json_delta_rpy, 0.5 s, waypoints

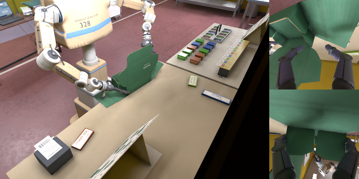R 409 -95 29, 16 83 -53, -99 16 -6, 126, tips 0 -83 140, 0 91 136. L 444 184 124, 42 -42 -80, 42 88 -23, 65, tips 0 41 146, 0 -41 146. Base. Camera 1100 -811 831, -48 60 -64, 79 62 -1

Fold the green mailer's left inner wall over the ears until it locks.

{"right": {"position": {"x": -0.8, "y": 0.9, "z": -0.8}, "rotation": {"roll": 0.1, "pitch": 0.5, "yaw": -0.1}, "thumb": {"thumb_x": 0.0, "thumb_y": 13.6, "thumb_z": 5.6}, "index": {"index_x": 0.0, "index_y": -19.8, "index_z": 9.8}}, "left": {"position": {"x": -4.4, "y": 65.6, "z": 14.3}, "rotation": {"roll": 3.2, "pitch": -23.3, "yaw": -10.6}, "grip": 0.52, "thumb": {"thumb_x": 0.0, "thumb_y": -0.6, "thumb_z": -0.2}, "index": {"index_x": 0.0, "index_y": -0.2, "index_z": -0.2}}, "base": {"forward": 0.0, "left": -0.1, "turn_left": 0.0}}
